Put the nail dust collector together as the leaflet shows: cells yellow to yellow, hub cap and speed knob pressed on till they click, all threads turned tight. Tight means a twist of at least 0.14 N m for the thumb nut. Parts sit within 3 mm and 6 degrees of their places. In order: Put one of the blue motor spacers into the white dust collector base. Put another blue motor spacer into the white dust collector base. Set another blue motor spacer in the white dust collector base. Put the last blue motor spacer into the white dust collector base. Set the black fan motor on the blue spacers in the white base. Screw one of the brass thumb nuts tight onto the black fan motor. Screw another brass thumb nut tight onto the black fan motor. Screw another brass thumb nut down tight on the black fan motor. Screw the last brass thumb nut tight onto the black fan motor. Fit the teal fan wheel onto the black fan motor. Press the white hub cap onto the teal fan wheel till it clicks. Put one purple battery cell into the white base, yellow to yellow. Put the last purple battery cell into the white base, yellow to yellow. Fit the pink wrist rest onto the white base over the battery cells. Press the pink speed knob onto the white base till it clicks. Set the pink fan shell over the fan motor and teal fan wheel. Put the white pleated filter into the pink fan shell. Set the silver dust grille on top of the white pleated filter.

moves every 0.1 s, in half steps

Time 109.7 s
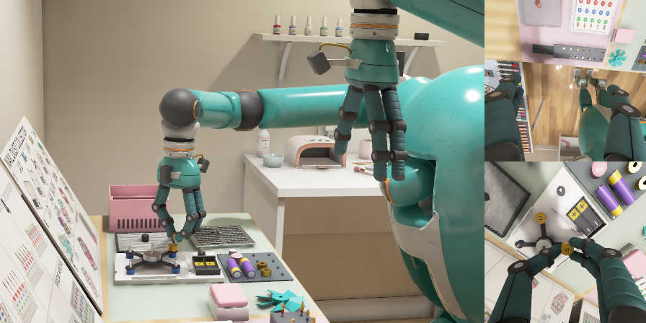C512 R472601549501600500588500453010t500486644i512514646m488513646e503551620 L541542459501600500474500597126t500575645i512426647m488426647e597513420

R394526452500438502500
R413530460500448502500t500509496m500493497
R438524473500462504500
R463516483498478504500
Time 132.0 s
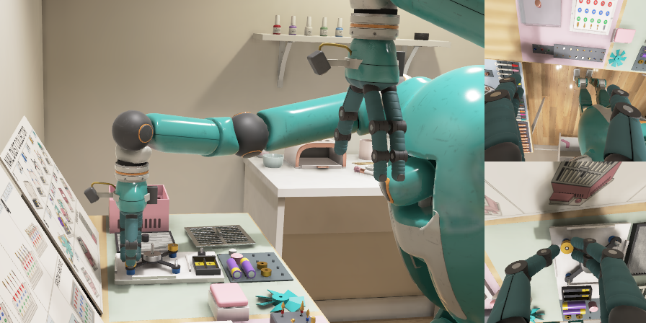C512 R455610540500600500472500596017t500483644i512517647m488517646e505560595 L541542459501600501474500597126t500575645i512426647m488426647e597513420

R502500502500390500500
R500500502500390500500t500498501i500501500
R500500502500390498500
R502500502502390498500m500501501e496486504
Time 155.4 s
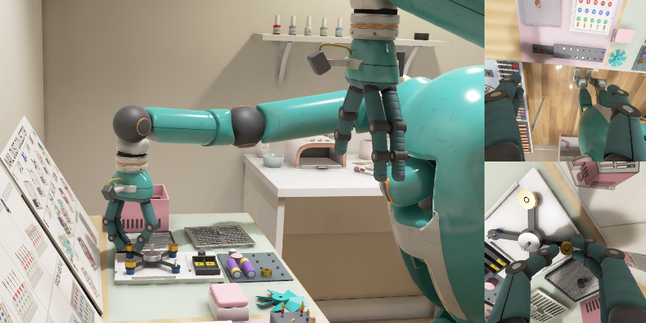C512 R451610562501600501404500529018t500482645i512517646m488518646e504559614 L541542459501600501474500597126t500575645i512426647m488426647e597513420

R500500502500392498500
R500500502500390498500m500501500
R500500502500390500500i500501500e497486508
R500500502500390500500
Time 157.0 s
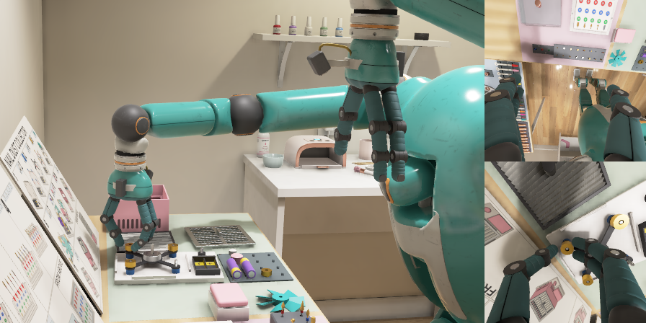C512 R450610562500600500598500482021t500480645i512518646m488519646e503553616 L541542459501600501474500597126t500575645i512426647m488426647e597513420

R502502498500396500500
R500502500500420500500e498492500
R500502500500448500500
R500502500500470500500
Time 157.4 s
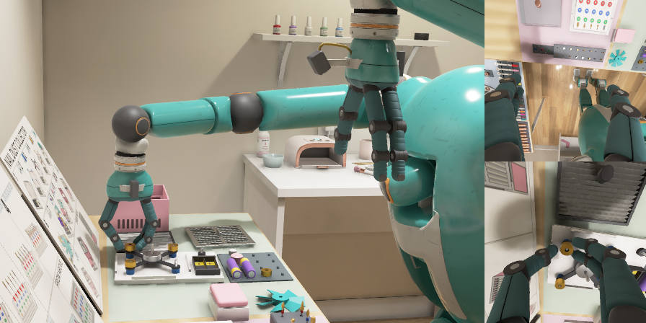C512 R450611562500600499591501541021t500480645i512518646m488519646e503552616 L541542459501600501474500597126t500575645i512426647m488426647e597513420

R500502498500482500500
hold
R500498500500498500500
hold
R500500500
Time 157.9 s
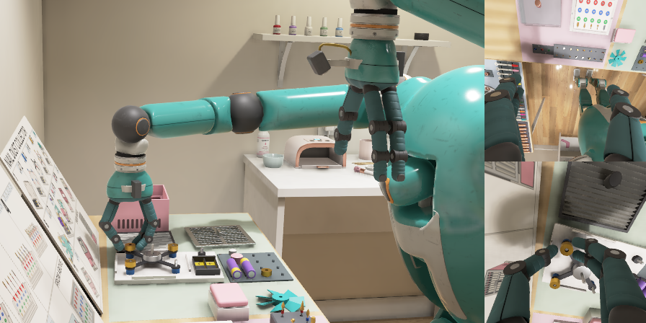C512 R450611562500600499588501548021t500480645i512518646m488519646e502552616 L541542459501600501474500597126t500575645i512426647m488426647e597513420

Rt500503500i500497500m500496500
Rt500504500m500495500
R500500500500502500500i500497500
R500500500500504500500t500504500i500497500m500496500
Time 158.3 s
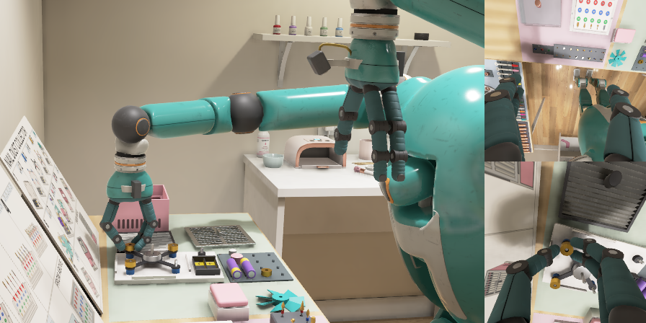C512 R450611562500600499588501548015t500483645i512516646m488515647e502552616 L541542459501600501474500597126t500575645i512426647m488426647e597513420

R500500500500514500500t500499500i500501500m500499499
R500500500500548500500t500505498i500497499m500495498
R500500502500584500500t500510496i500493498m500491497
R500500502500602500500t500512495i500491497m500490496
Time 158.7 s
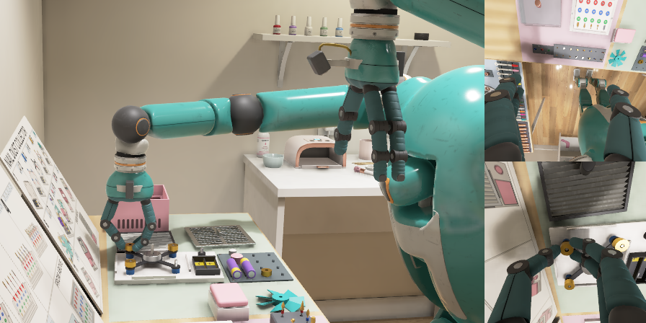C512 R450611562500600499600500506011t500485645i512514646m488514646e503552616 L541542459501600501474500597126t500575645i512426647m488426647e597513420

R500500502500606502500t500512495i500491497m500490496e500500502
R500500502500606502500t500513494m500489496
R500498502500606500500t500514494i500491497m500489496
R500500502498606500500i500490496
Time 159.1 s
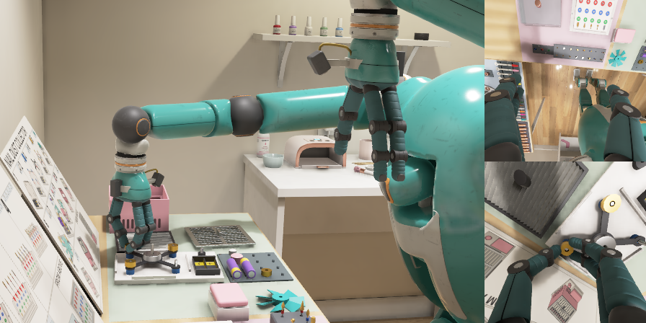C512 R450611562500600500575500433010t500486644i512513646m488513646e503553616 L541542459501600501474500597126t500575645i512426647m488426647e597513420

R502500502500606502500t500515493m500488495
R502498502500606502500t500514494
R502500502500606500500t500512495i500491497m500489496e500500502
R502500500498608500500t500513494i500490496
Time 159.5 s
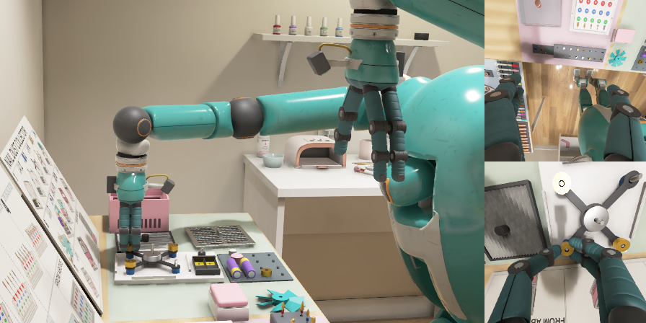C512 R451611562500600500505500400010t500486644i512513646m488513646e503555616 L541542459501600501474500597126t500575645i512426647m488426647e597513420

R502498500500608502500
R502498500500606502500
R502500500500606500500t500513495i500491497
R502498498500606500500t500510496i500493498m500490497
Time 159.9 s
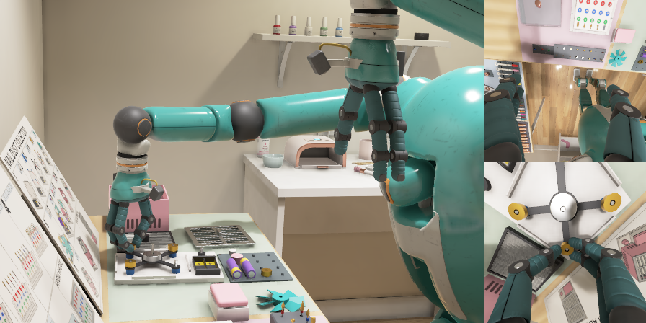C512 R451611562500600501432501426010t500486644i512513646m488513646e503556616 L541542459501600501474500597126t500575645i512426647m488426647e597514420

R502498498500606502500t500508497i500494498m500492497e500504498
R500500498498606502500t500509496i500493497
R500500498498606502500t500510495m500491496
R500500498500606500500t500509496i500494498m500492497
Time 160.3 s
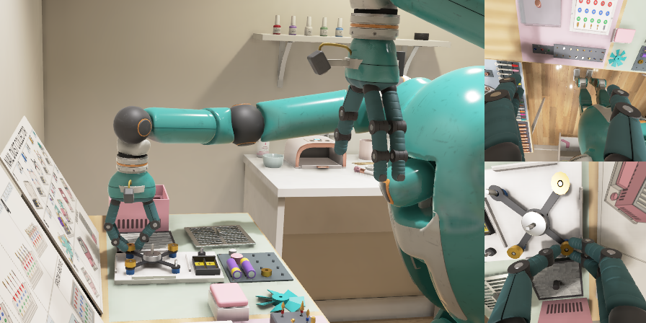C512 R451611562500600500400500496010t500486645i512513646m488513646e503558615 L541542459501600501474500597126t500575645i512426647m488426647e597514420

R500498498500606500500t500510496i500494498
R500498498500606502500t500512495i500492497m500490496e502504498
R500500498500606502500
R500498498498606502500t500513495i500491497
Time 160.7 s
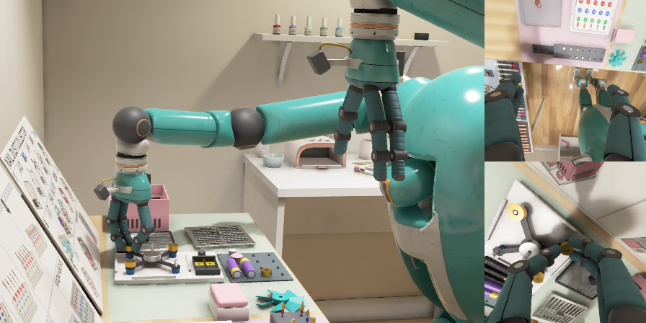C512 R451611561501600500427500568010t500486645i512513646m488513646e504560614 L541542459501600501474500597126t500575645i512426647m488426647e597514420

R498498500498606500500
R498500500500606500500
R498500500500606500500t500508497i500495498m500493498e502504496
R498498500500606502500
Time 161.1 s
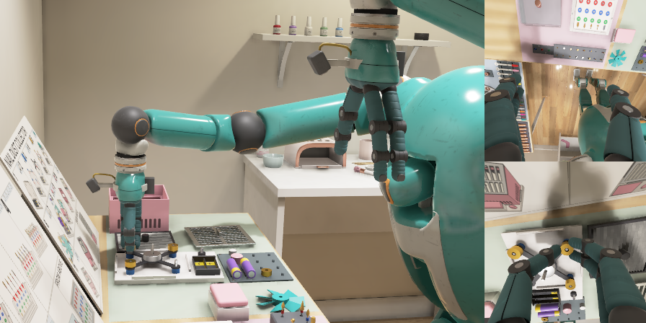C512 R451611561501600499487501599010t500486645i512513646m488513646e504562613 L541542459501600501474500597126t500575645i512426647m488426647e597514420

R498498500500600502500t500507497i500496498m500494498
R500500500500562500500t500508497i500495498m500493497
R500500500500522500500t500506497i500496498m500494497
Rm500494498
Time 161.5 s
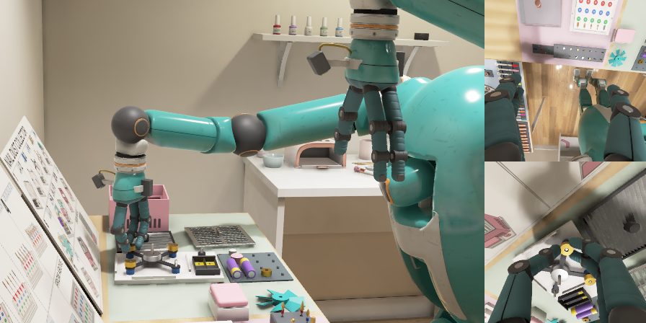C512 R450611561500600499534500594011t500485645i512513646m488513646e504563612 L541542459501600501474500597126t500575645i512426647m488426647e597514420

hold
Rt500505498i500497499m500496498
Rt500502500i500499500m500498500
R500498500500498500500t500499500i500501500m500501500
R500496500500496500500t500498500i500502500m500502500
R500496500500486500500t500497500i500503500m500503500
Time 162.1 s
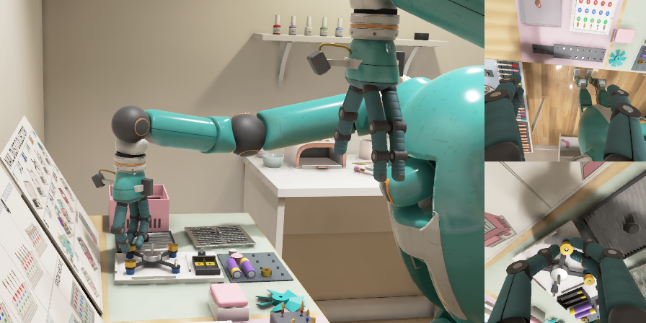C512 R450611561500600499531500595015t500483645i512515646m488515647e504563612 L541542459501600501474500597126t500575645i512426647m488426647e597514420

R502498500500450500500
R502500500500412500500t500499500i500501500
R502500500500394498500t500499500i500501500m500502500
R502500500502390498500e496484506
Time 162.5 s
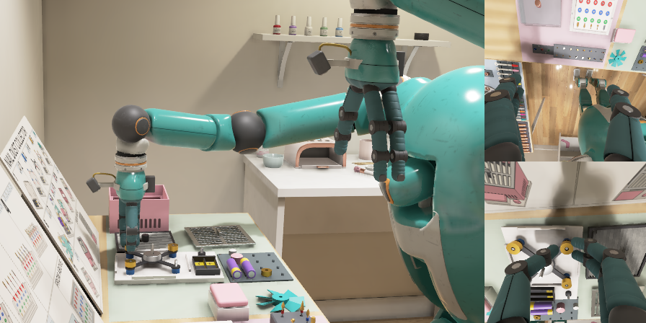C512 R451610561501600499478501598018t500482645i512517646m488517647e504562613 L541542459501600501474500597126t500575645i512426647m488426647e597514420

R502500502502390500500t500499500
R502498502500390500500i500501500
R500498502500390498500
R500500502500390498500
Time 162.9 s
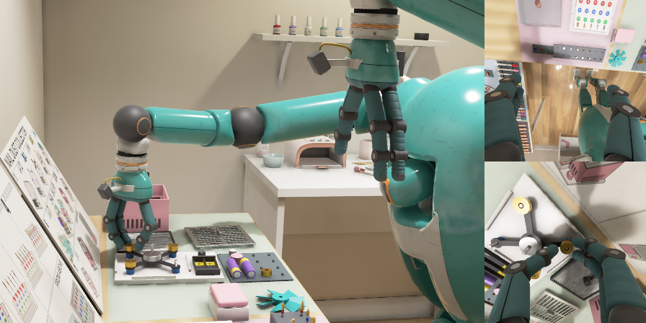C512 R451610562501600500409500541020t500481645i512518646m488518647e503559614 L541542459501600501474500597126t500575645i512426647m488426647e597514420

R500500502500390498500
R500500502500390498500e498486506
R500500502500390500500
R500500504502390500500
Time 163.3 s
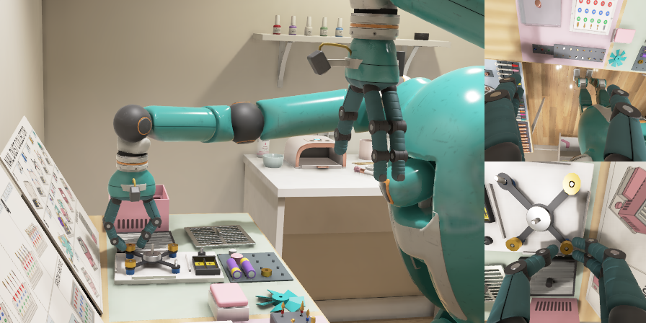C512 R451610562500600500408500461020t500481645i512518646m488518647e503557616 L541542459501600501474500597126t500575645i512426647m488426647e597514420

R500500502502390498500
R498500500500390498500
R496500500500390500500
R498500502500390500500e498486504
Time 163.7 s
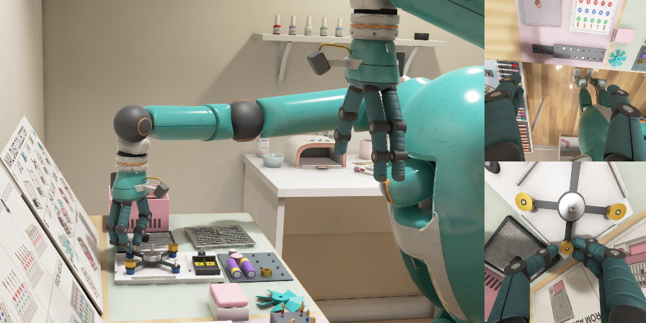C512 R451611562499600501465500406020t500481645i512518646m488518647e503556616 L541542459501600501474500597126t500575645i512426647m488426647e597514420

R498498500500390498500
R498498500500390498500
R498502500502390500500
R496500500502390500500
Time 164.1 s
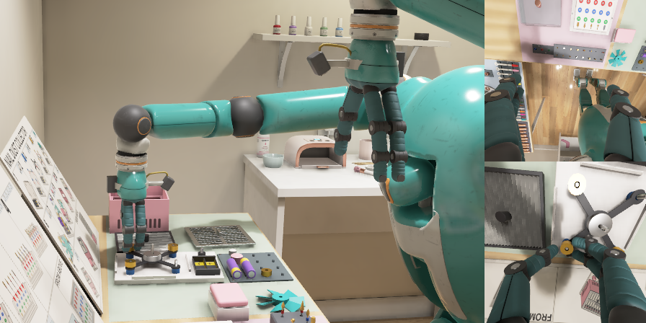C512 R450610562499600500535500406020t500481645i512518646m488518647e503554617 L541542459501600501474500597126t500575645i512426647m488426647e597513420

R498500500500390500500
R500500498500390498500
R500500498502390498500
R500500496500390500500e496490498
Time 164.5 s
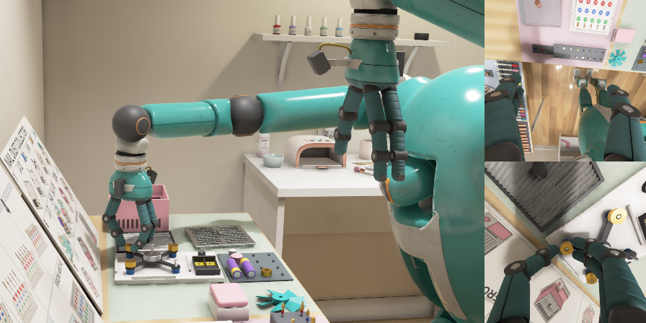C512 R450610562500600500596500472020t500481645i512518646m488518647e503553616 L541542459501600501474500597126t500575645i512426647m488426647e597513420

R498500498500390500500
R500500500500394500500
R502502498500418500500
R500504500500448500500
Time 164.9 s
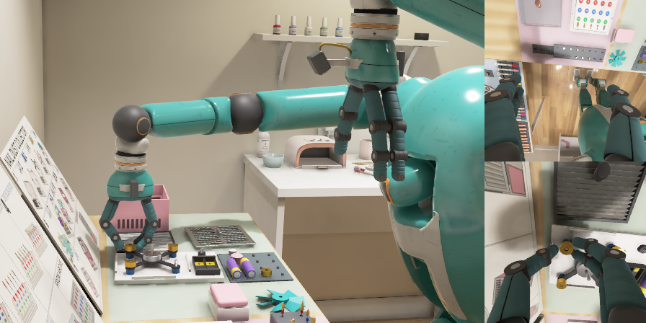C512 R450611562499600499594501534020t500481645i512518646m488518647e502552617 L541542459501600501474500597126t500575645i512426647m488426647e597514420

R500504500502470500500
R500502498502482500500
R500500498500492500500
hold
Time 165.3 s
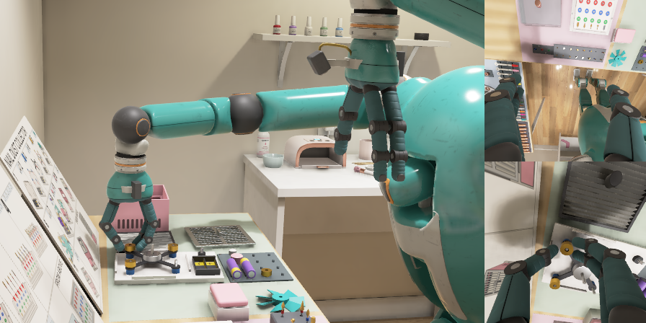C512 R450611561500600500587501548020t500481645i512518646m488518647e502552616 L541542459501600501474500597126t500575645i512426647m488426647e597514420

hold
hold
Rt500504500i500496500m500494499
R500500500500502500500
R500500500500504500500t500504500m500495500
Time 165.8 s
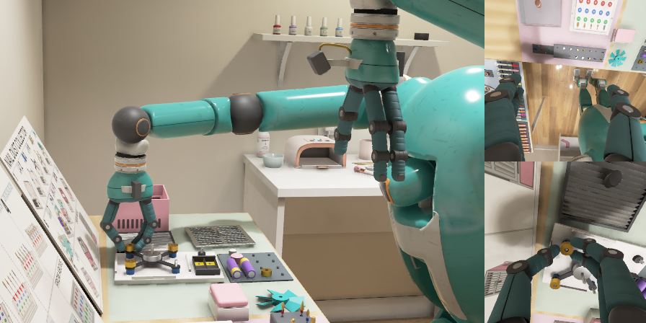C512 R450611562500600499588501547014t500484645i512515646m488515646e502552616 L541542459501600501474500597126t500575645i512426647m488426647e597514420

R500500500500514500500t500499500i500501500m500500501
R498500502500548500500t500505498i500497499m500496498
R498500502500584500500t500510496i500494498m500492497e500498502
R500500502500602500500t500509497m500492497
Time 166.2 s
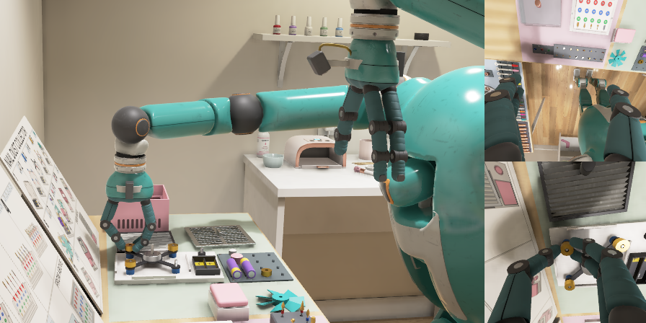C512 R450611562500600500600500506012t500486645i512514646m488514647e502552616 L541542459501600501474500597126t500575645i512426647m488426647e597514420

R500500502500606502500t500508497i500494498m500492497
R502500502498606502500t500509496i500494497m500491496
R502498502498606502500t500510495i500493497m500490496
R500498502500606500500t500512495i500492497m500489496
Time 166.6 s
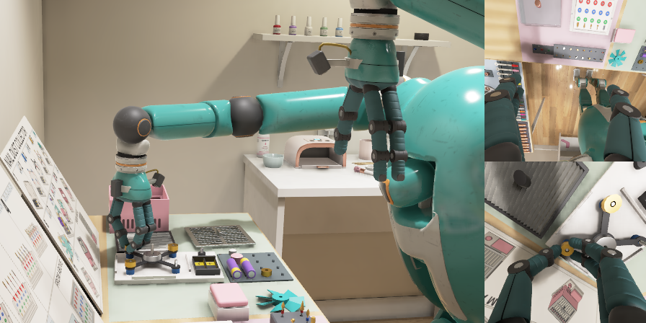C512 R450611562499600500574501433010t500486644i512513645m488514646e503554617 L541542459501600501474500597126t500575645i512426647m488426647e597514420

R502498500500606500500t500513494i500492497m500488495e502500498
R502498500498606502500i500491497
R502498500498606502500t500514494m500487495
R502498500500606500500
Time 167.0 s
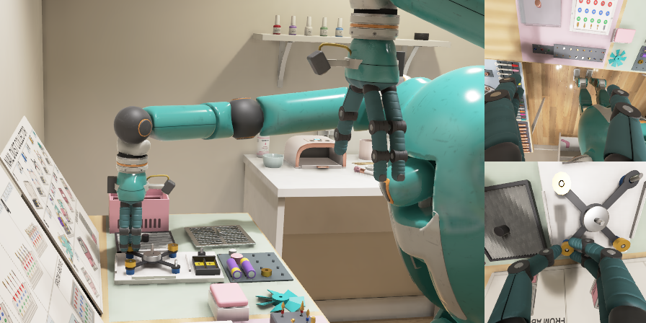C512 R451611562499600500505500400010t500486644i512513645m488514646e503555617 L541542459501600501474500597126t500575645i512426647m488426647e597514420

R502498500500606500500t500509496i500495498m500491497
R502498500500606500500t500510496i500493498m500490497e502502500
R502498500500606502500t500512495i500492497m500489496
R500498500500606502500t500513495i500491497m500487495
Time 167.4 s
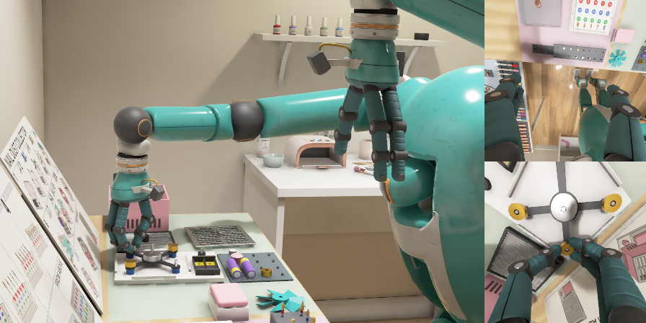C512 R451611562500600501440501420010t500486644i512513646m488514647e503556616 L541542459501600501474500597126t500575645i512426647m488426647e597514420

R500500498498606502500t500508497i500495498m500492497
R500500498498606500500
R500498498500606500500e500502496
R500498498500606500500t500510496i500494498
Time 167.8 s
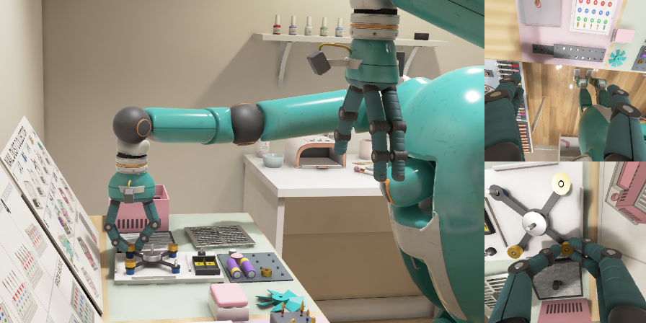C512 R451611562501600500401501485011t500486645i512513646m488514647e503558615 L541542459501600501474500597126t500575645i512426647m488426647e597514420

R500500500500606502500m500491497
R500500500500606502500t500511495m500491496
R500498498500608502500
R498498498500608500500t500508496i500495498m500492497e504504494
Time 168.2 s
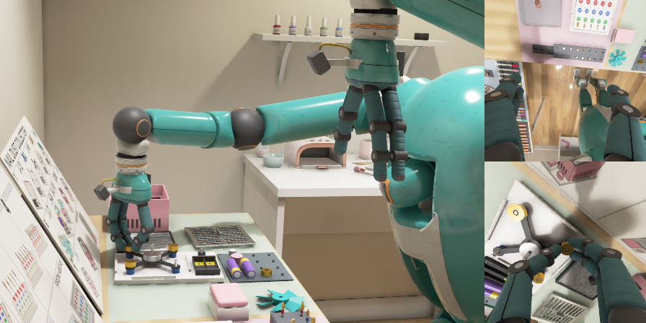C512 R451611561501600500427500568010t500486645i512513646m488514647e504560614 L541542459501600501474500597126t500575645i512426647m488426647e597514420

R498498500498606500500t500509496i500494498
R498498500500606502500i500495498
R500500500500606502500t500511495i500494497m500491496
R498498500500606502500t500512495i500493497m500490496
